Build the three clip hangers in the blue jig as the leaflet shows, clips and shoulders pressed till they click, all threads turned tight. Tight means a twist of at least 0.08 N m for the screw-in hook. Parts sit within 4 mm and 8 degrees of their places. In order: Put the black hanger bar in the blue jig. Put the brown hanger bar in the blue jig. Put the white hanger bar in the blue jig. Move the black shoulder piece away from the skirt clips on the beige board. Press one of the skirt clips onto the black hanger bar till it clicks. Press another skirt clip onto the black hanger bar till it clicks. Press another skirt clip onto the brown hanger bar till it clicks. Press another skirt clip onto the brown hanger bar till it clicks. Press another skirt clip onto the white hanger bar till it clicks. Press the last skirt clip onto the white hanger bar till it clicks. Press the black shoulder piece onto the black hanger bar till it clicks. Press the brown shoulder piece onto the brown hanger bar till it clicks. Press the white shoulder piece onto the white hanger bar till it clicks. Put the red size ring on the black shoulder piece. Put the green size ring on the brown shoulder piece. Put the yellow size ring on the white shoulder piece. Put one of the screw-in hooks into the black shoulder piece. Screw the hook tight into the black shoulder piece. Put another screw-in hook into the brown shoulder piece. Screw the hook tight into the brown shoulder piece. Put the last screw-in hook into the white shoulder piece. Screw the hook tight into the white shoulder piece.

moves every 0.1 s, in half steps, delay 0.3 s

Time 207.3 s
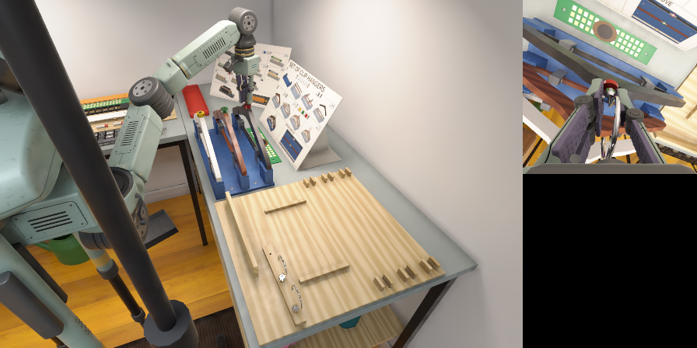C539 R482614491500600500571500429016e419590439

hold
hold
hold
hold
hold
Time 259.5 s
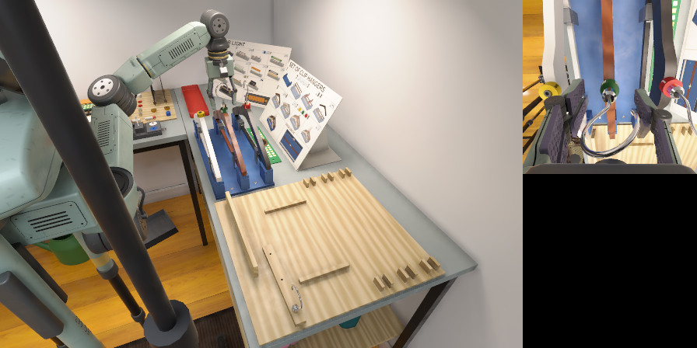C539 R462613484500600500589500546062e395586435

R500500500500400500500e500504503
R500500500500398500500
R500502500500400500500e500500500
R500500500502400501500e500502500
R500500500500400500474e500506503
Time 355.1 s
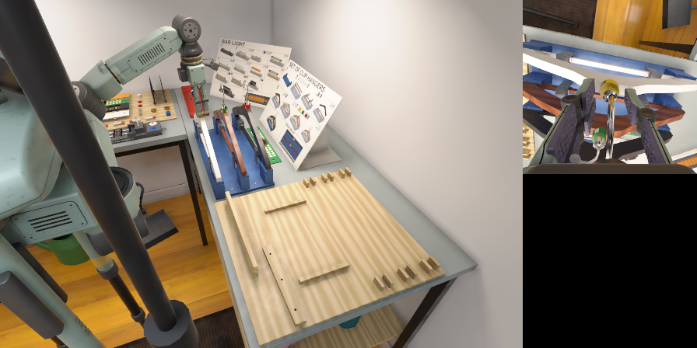C539 R442614478500600500449500586036e375587428

hold
hold
hold
hold
hold
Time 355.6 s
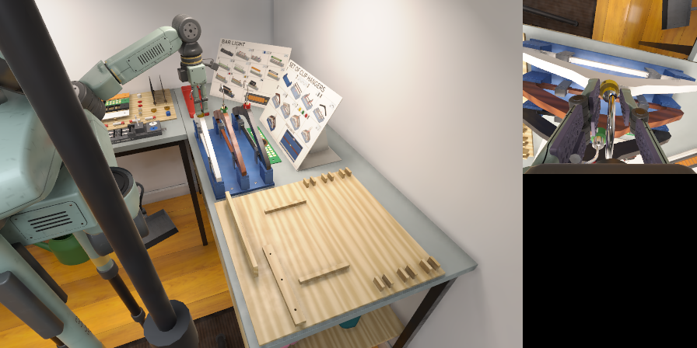C539 R442614478500600500449500586017e375587428

hold
hold
hold
R500500500498508499500
R500500500498546499500
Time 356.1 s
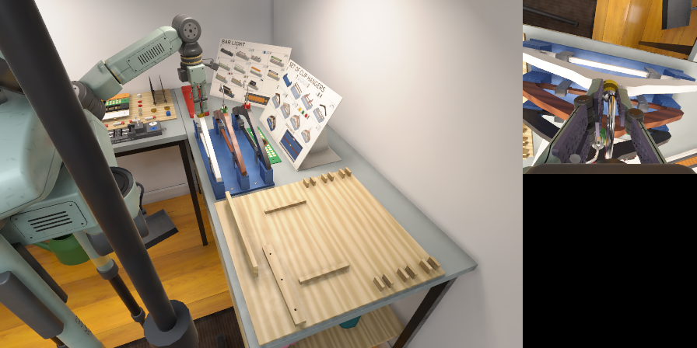C539 R442614478500600500449500586016e375587428

R500500500500584500500e500500500
R500500500500602500500
R500500500498606499500e500496497
R500500500498608499500e500494497
R500500500500608500500e500502500
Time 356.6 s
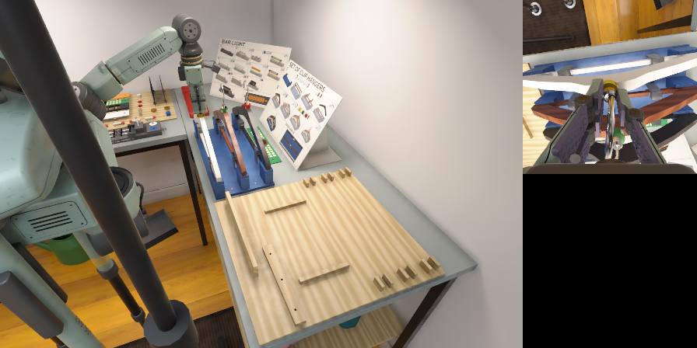C539 R442615477500600500499500600016e375588428

R499500502500606500500e501496498
R500500503500600500500
R499500502501562498500
R499500502501524498500
R499500502
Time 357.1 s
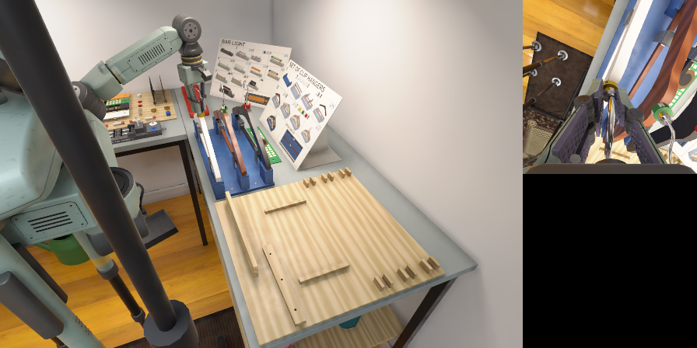C539 R442614477500600499583501555016e375588428

hold
R502500501500502500500
R500500503500510500500
R499500502500518500500
R499502502501520498500
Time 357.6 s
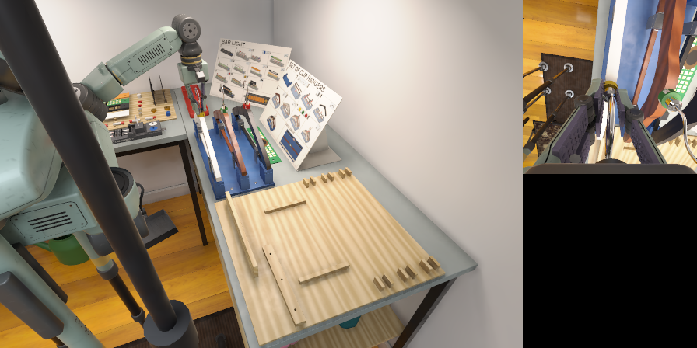C539 R442614477500600499589501546016e375589429

R500502500501522498500e497492495
R499500502500522500500
R499500502500520500500e499484492
R500500500502514501500
hold
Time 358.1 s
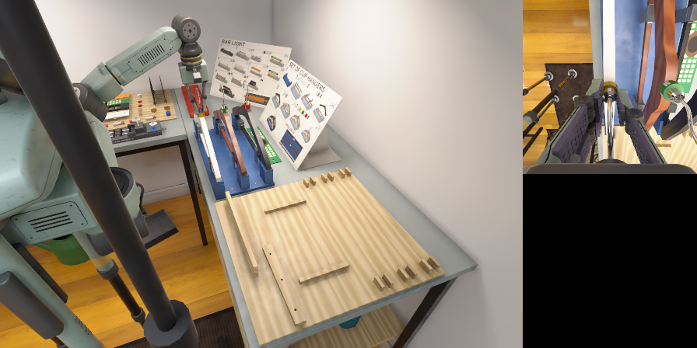C539 R442615478500600499596500529015e375588428

R500500500500502500500
hold
R500500500500502500524
hold
hold
hold
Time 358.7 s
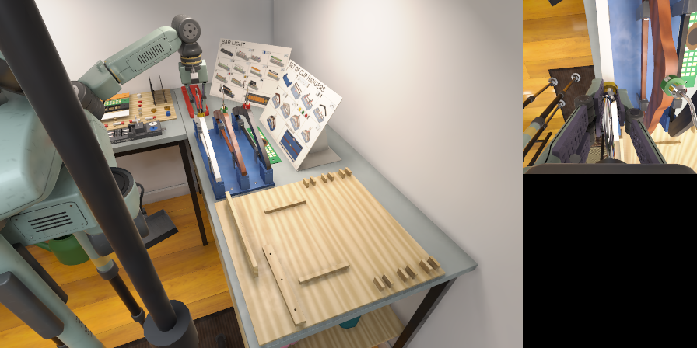C539 R442615477500600500597500523015e375587427

hold
hold
hold
hold
R506496487500488500500e499504502
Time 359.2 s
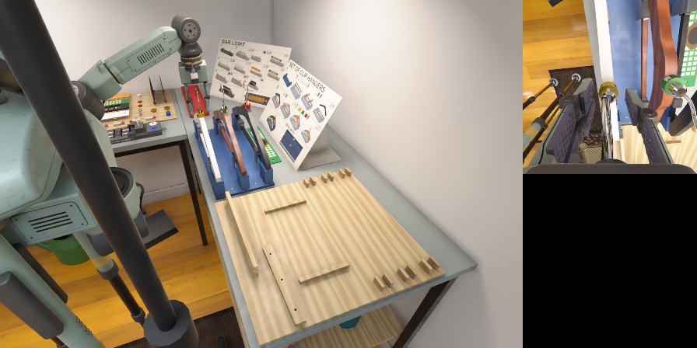C539 R442615478500600500597500522040e375587427

R513492469500478500500e496500499
R517492454500484500500
R520492441500494500540e493502496
R524490429500500500540e494504498
R526492421497500500540e495500496
R531490409497500500540e500500500
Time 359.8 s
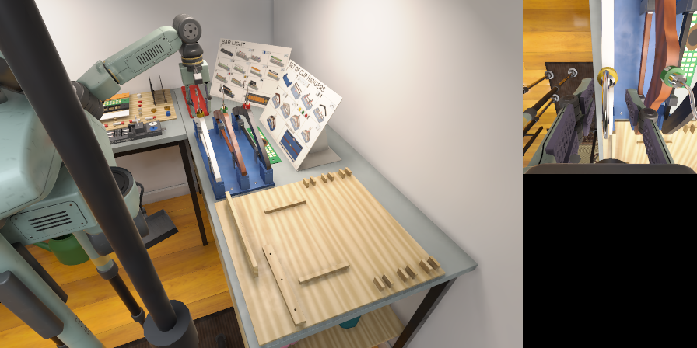C539 R445613470500600500594500533040e373587427

R533490403498500499540e503500503
R534490401498500499537e509498505
R534490401e516492506
R536490400e527494512
R535490404e534496515
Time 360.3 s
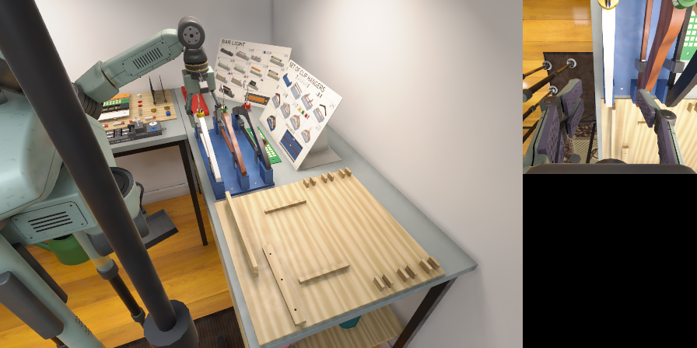C539 R453611446500600500594500533077e373586426

R528492422e530494511
R518494443e528496510
R511496468e518502510
hold
hold
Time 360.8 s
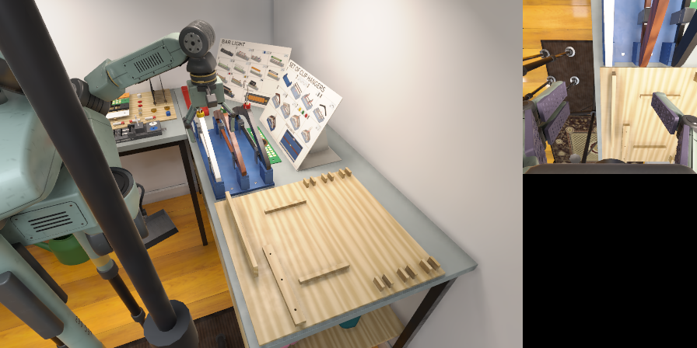C539 R462608421500600500594500533100e380584429

hold
hold
hold
hold
hold
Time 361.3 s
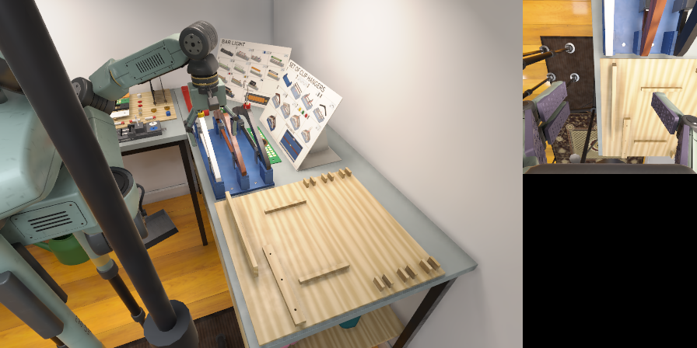C539 R462608419500600499594500533100e381585430

hold
hold
hold
hold
hold
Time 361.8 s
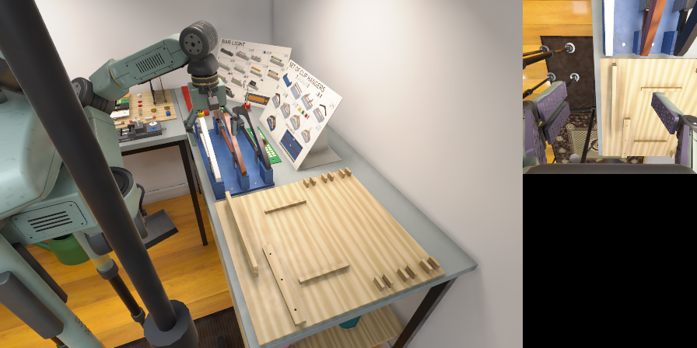C539 R462608419500600499594500533100e381585430

hold
hold
hold
hold
hold
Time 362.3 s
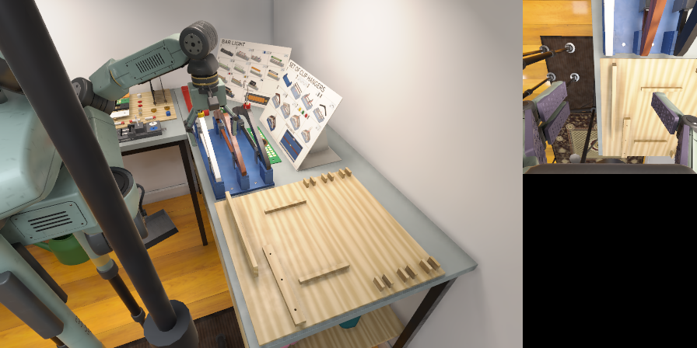C539 R462608419500600499594500533100e381585430

done
